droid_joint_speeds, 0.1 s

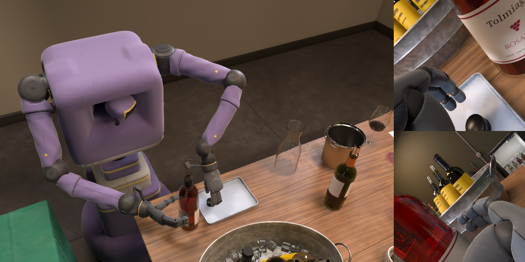R joints 48 8 -69 63 61 14 70, 585 98 866, 11 99 -1, 99 -11 2, 83, tips 17 -12 104, 26 93 106, 7 93 106. L joints 95 45 -124 103 33 -47 91, 543 250 802, 0 1 -100, -100 0 0, 50, tips 17 -7 105, 26 -73 107, 7 -73 107. Torso joints 316. Camera 1294 -176 1948, -66 32 -68, 43 90 0

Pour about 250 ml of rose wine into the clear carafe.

[-0.02, 0.43, -0.09, 0.34, 0.01, 0.06, 0.16, 0.00, 0.000, 0.000, 0.000, 0.000, 0.000, 0.000, 0.000, 0.000, 0.000, 0.14, 0.06, 0.02, 0.12, 0.15, -0.08, -0.11, 0.40, 0.000, 0.000, 0.000, 0.000, 0.000, 0.000, 0.000, 0.000, 0.000, 0.009]
